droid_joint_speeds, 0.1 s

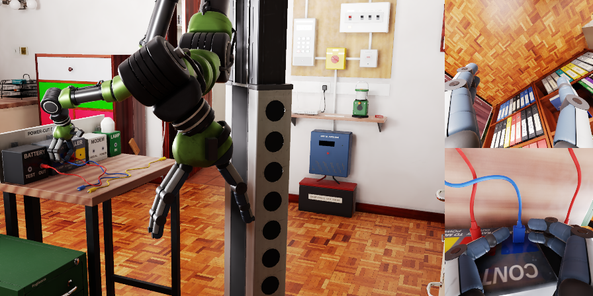R joints 28 11 69 -30 -86 -77, 449 -455 846, 10 12 -99, 60 78 16, 27, tips 0 -22 129, 12 22 130, -12 21 130. L joints 58 33 61 -36 -113 -67, 316 716 1007, 0 0 -100, -100 0 0, 126, tips 0 75 145, 12 -74 147, -12 -74 147. Torso joints 795. Base. Camera 550 1373 1261, -37 -91 -20, -93 37 1

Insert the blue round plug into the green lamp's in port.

[-0.05, -0.21, 0.49, 0.01, -0.27, -0.10, 0.79, 0.000, 0.000, 0.000, 0.000, 0.000, 0.000, 0.000, 0.000, 0.000, 0.00, 0.00, 0.00, 0.00, 0.00, 0.00, 0.00, 0.000, 0.000, 0.000, 0.000, 0.000, 0.000, 0.000, 0.000, 0.000, 0.000, 0.000, 0.000, 0.00]
